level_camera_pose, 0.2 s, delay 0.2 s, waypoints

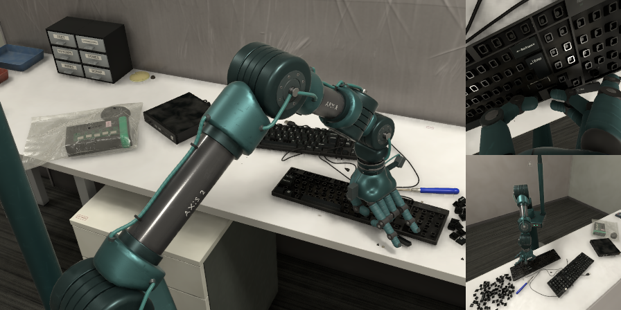R 256 926 1000, 6 100 -6, 61 -8 -79, 18, tips 0 -18 124, 35 99 132, 12 18 131, -12 19 130, -35 103 129. Camera 942, -4 58 81, 100 8 0
R564731500506600494561492421018t500500500i500500500m500500500r500500500l500500500

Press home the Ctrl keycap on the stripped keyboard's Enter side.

R564736499506600493561491421025t500493509i500503497r500499500
